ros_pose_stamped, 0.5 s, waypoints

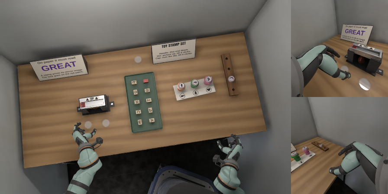R 377 -2 937, 50 50 -71, 70 -71 0, 32, tips 13 9 104, 12 70 106, 6 37 62. L 230 556 883, 64 -2 -77, -5 -100 -2, 39, tips 13 -4 105, 12 -75 105, 5 -36 62. Base. Camera 173 244 2205, 20 9 -98, 35 -94 -2
right_pose: {position: {x: 0.3775, y: -0.0023, z: 0.9373}, orientation: {x: -0.854, y: -0.352, z: -0.355, w: 0.144}}
right_gripper: {position: 0.0319}
right_thumb: {thumb_x: 0.0127, thumb_y: 0.0086, thumb_z: 0.1044}
right_index: {index_x: 0.0125, index_y: 0.0697, index_z: 0.1055}
right_middle: {middle_x: 0.0057, middle_y: 0.0366, middle_z: 0.0617}
left_pose: {position: {x: 0.2302, y: 0.5557, z: 0.8825}, orientation: {x: 0.941, y: -0.025, z: 0.338, w: 0.001}}
left_gripper: {position: 0.0390}
left_thumb: {thumb_x: 0.0126, thumb_y: -0.0040, thumb_z: 0.1047}
left_index: {index_x: 0.0124, index_y: -0.0747, index_z: 0.1050}
left_middle: {middle_x: 0.0050, middle_y: -0.0364, middle_z: 0.0624}
base: {forward: 0.0000, left: 0.0000, turn_left: 0.000}

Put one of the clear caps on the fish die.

right_pose: {position: {x: 0.3782, y: -0.0022, z: 0.9368}, orientation: {x: -0.854, y: -0.352, z: -0.354, w: 0.144}}
right_gripper: {position: 0.0321}
right_thumb: {thumb_x: 0.0126, thumb_y: 0.0086, thumb_z: 0.1044}
right_index: {index_x: 0.0125, index_y: 0.0703, index_z: 0.1055}
right_middle: {middle_x: 0.0057, middle_y: 0.0366, middle_z: 0.0618}
left_pose: {position: {x: 0.2239, y: 0.5698, z: 0.8388}, orientation: {x: 0.942, y: -0.023, z: 0.336, w: -0.002}}
left_gripper: {position: 0.0385}
left_thumb: {thumb_x: 0.0127, thumb_y: -0.0036, thumb_z: 0.1046}
left_index: {index_x: 0.0124, index_y: -0.0749, index_z: 0.1050}
left_middle: {middle_x: 0.0049, middle_y: -0.0366, middle_z: 0.0623}
